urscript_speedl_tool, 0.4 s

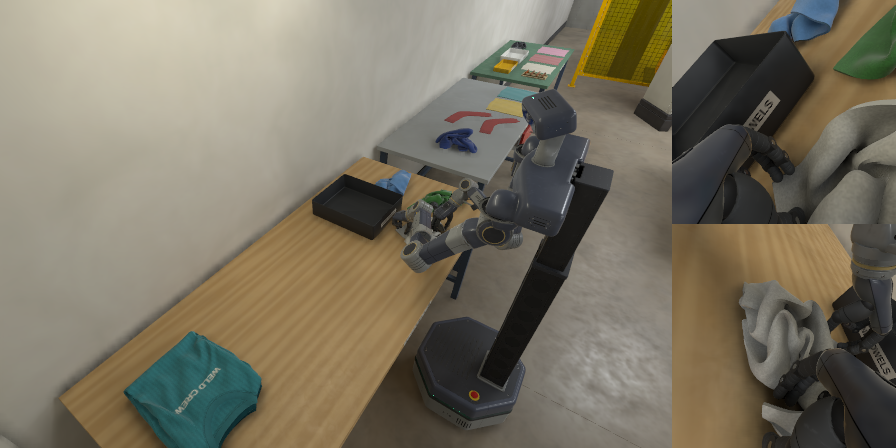R 499 1170 1362, 0 100 0, -94 0 -33, 34, tips 15 22 125, 23 71 126, 6 71 125, -10 40 67, -21 39 59. L 315 1170 1359, -1 100 2, 51 2 -86, 33, tips 15 -23 124, 23 -71 126, 6 -71 125, -10 -40 66, -21 -39 60. Base. Camera 1987, 0 64 77, 100 0 0

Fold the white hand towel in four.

speedl(in_tool([-0.003, 0.000, -0.001, 0.00, 0.00, 0.00]), a=5) # right
rq_move(177) # right
set_thumb([0.002, 0.011, -0.002]) # right
set_index([0.000, -0.006, -0.001]) # right
set_middle([0.000, -0.003, -0.001]) # right
set_ring([0.000, 0.000, 0.000]) # right
set_little([0.000, 0.000, 0.000]) # right
speedl(in_tool([0.000, 0.002, -0.001, 0.00, 0.00, 0.00]), a=5) # left
rq_move(175) # left
set_thumb([0.001, -0.006, -0.003]) # left
set_index([0.000, 0.003, 0.000]) # left
set_middle([0.001, 0.006, 0.001]) # left
set_ring([0.000, 0.000, 0.000]) # left
set_little([0.000, 0.000, 0.000]) # left
set_base([0.000, 0.000, 0.000])
